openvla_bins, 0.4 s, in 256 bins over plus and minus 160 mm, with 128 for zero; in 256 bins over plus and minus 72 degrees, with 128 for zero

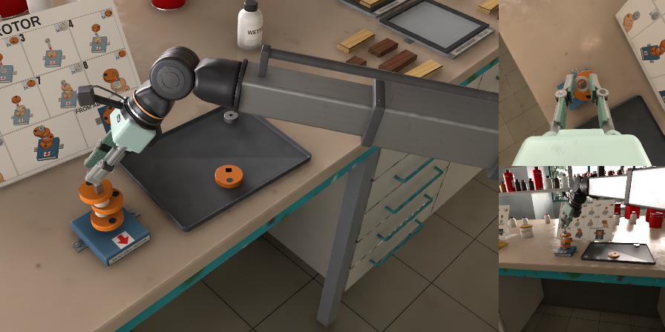R -261 4 980, -65 65 39, -25 -67 70, 25. Base. Camera 1746, 4 -73 -69

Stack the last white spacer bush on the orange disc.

127 143 142 128 128 128 41 128 128 128
